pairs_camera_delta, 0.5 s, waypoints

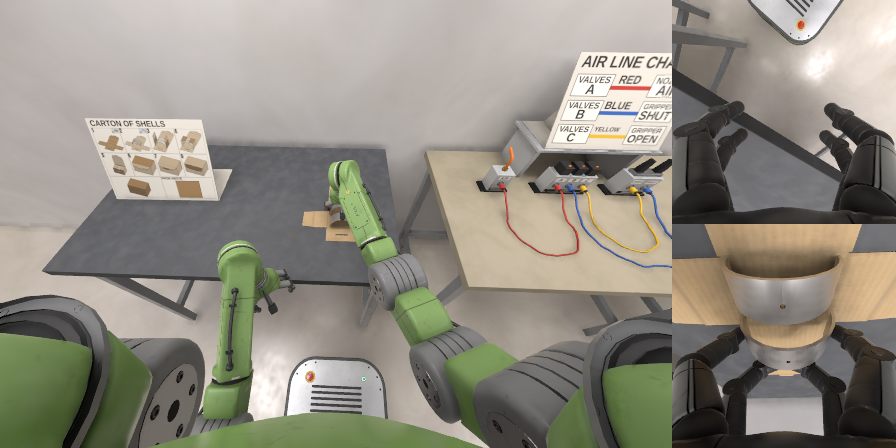R 28 -74 863, 1 22 97, -100 -3 2, 91, tips 18 -49 147, 18 57 147, -18 7 140, -18 -8 140. L -192 210 680, 2 51 86, -84 48 -27, 89, tips 18 53 147, 18 -52 146, -18 -53 147, -18 53 147. Base. Head 2 54. Camera 700, 0 -59 -81

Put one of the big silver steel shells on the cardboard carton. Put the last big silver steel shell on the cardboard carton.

R: position x=+1 y=+16 z=+8 rotation rx=-0.1 ry=-0.1 rz=-0.1 grip=-15 thumb thumb_x=+0 thumb_y=+22 thumb_z=-2 index index_x=+0 index_y=-32 index_z=-2 middle middle_x=+0 middle_y=-1 middle_z=+0 ring ring_x=+0 ring_y=+1 ring_z=+0 | L: position x=+0 y=+0 z=+0 grip=+1 thumb thumb_x=+0 thumb_y=+0 thumb_z=+0 index index_x=+0 index_y=+0 index_z=+0 middle middle_x=+0 middle_y=-1 middle_z=-1 ring ring_x=+0 ring_y=+0 ring_z=+0 | base forward=+0 left=+0 turn_left=+0.0
